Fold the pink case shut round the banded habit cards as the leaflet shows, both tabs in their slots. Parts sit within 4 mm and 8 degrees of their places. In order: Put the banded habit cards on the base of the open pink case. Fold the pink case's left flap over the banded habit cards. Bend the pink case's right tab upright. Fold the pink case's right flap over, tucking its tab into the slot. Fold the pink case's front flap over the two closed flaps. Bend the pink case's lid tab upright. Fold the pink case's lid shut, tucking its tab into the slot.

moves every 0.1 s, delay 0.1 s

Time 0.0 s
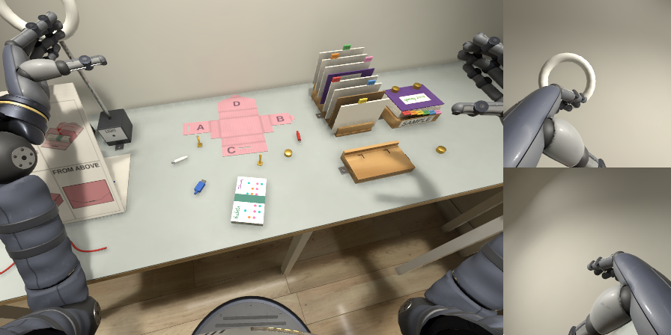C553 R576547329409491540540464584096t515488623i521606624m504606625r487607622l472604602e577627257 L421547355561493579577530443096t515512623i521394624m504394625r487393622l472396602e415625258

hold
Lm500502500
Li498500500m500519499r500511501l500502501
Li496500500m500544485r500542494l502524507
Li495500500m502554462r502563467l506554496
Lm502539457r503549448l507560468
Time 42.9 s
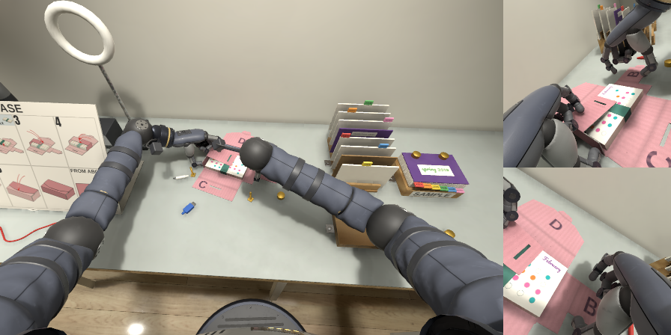C553 R504646360500600500532500595038t516510615i515583615m506543573r490540562l479539557e566609297 L464647370545588486422531446037t515488612i515418613m506456574r490460566l479461559e414608289

Rr500500502l500500502
Rr500500502
R500501501r500500502 Li500505501
Rr500500502
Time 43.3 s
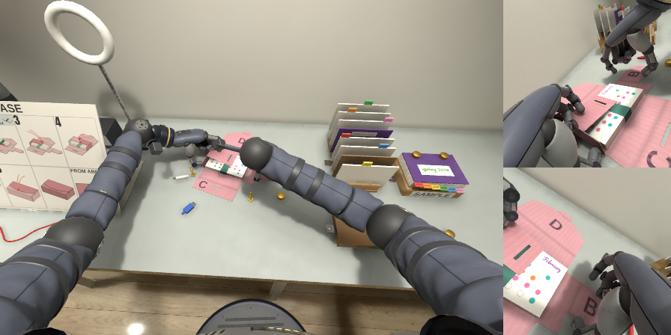C553 R504646360500600500532500595038t516510614i515583615m506543574r490540565l479539560e566609297 L464647371545588486422531445037t515488612i516417613m506456574r490460566l479461559e414608289

hold
hold
R501500500501496500500t500504495i501495492
R503499499501491500500t501510493i501491494
R506499497501486500500t500507499i500494500m500500499r500500499l500500499
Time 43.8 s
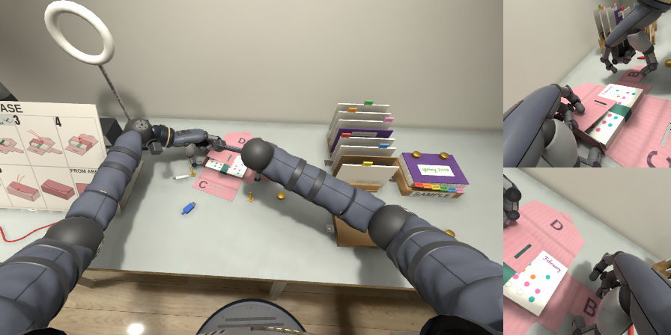C553 R505646360500600501526499597031t516515610i516578609m506543574r490540566l479539560e569609296 L464647371545588486422531446037t515488612i515417614m506456574r490460566l479461559e414608289

R507498497502483500500t500500497i500499498m500500501r500500501l500501500 Li499505501
R507499497502482500500t500499497i500500497m500500501r500500501
R507499497502481500500
R507500497501481500500t501503498i501497499e527491497
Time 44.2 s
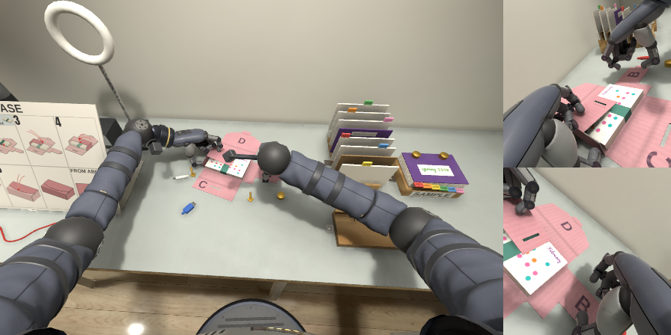C553 R508645359500600504500496600028t516517607i516576608m506543574r490540567l478540560e579608294 L464646371545588486422531446037t515488612i515418614m506456574r490460566l479461559e414608289

R507500498501482500500t500504499i500498499r500500499l500499500e526490497
R507500499501482501500t500509498i501490497m500500498r500500498l501500498e524490496 Li500504500
R507501499501481501500t500502500i500499500m500501500r500500499l501500500e523489496
R508501499501481501500t500503500i500496500m500500499l501500500
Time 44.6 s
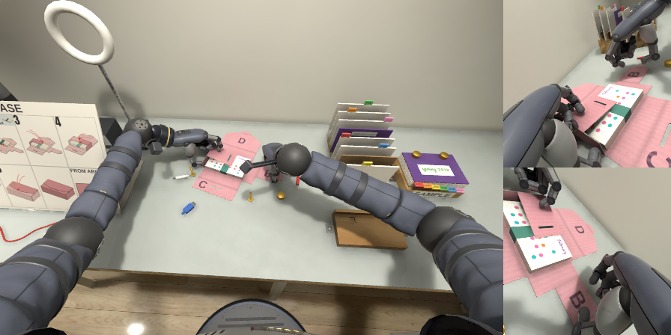C553 R511645358498600505472494596018t516523605i517569606m506544573r490540565l479539559e590603293 L464646371545588486422531446037t515488612i515418613m506456574r490460566l479461559e414608289

R509501499500482500500t500498501i499503502m500500501r500500501l500500501
R509502500500482500500
R509502500500481500500
R509503500500481501500i500501500
